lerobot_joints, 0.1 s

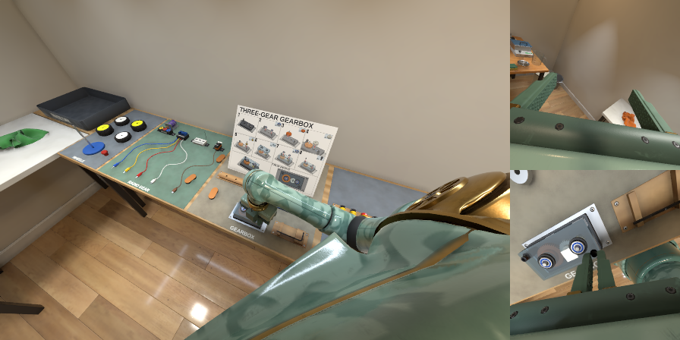R joints 11 25 -30 116 80 -138 -20, 334 -191 60, 0 2 -100, -93 -36 0, 9. L joints 67 24 43 139 109 121 -59, 222 635 610, 32 95 -7, 91 -28 29, 110. Torso joints 427. Base. Head -31 48. Camera 106 -40 640, 57 -34 -75, -52 -85 0
{"right_j1.pos": 11.3, "right_j2.pos": 25.1, "right_j3.pos": -30.1, "right_j4.pos": 116.3, "right_j5.pos": 80.3, "right_j6.pos": -137.8, "right_j7.pos": -19.6, "right_grip.pos": 8, "left_j1.pos": 66.6, "left_j2.pos": 23.7, "left_j3.pos": 43.0, "left_j4.pos": 139.0, "left_j5.pos": 109.2, "left_j6.pos": 120.8, "left_j7.pos": -59.2, "left_grip.pos": 100, "t1.pos": 426.8, "forward.pos": 0.0, "left.pos": 0.0, "turn_left.pos": 0.0, "pan.pos": -31.3, "tilt.pos": 48.5}

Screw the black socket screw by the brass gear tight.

{"right_j1.pos": 12.1, "right_j2.pos": 26.4, "right_j3.pos": -31.3, "right_j4.pos": 116.2, "right_j5.pos": 81.1, "right_j6.pos": -137.0, "right_j7.pos": -35.0, "right_grip.pos": 20, "left_j1.pos": 66.5, "left_j2.pos": 23.7, "left_j3.pos": 43.0, "left_j4.pos": 139.0, "left_j5.pos": 109.3, "left_j6.pos": 120.7, "left_j7.pos": -59.1, "left_grip.pos": 100, "t1.pos": 427.1, "forward.pos": 0.1, "left.pos": 0.0, "turn_left.pos": 0.0, "pan.pos": -31.2, "tilt.pos": 48.4}
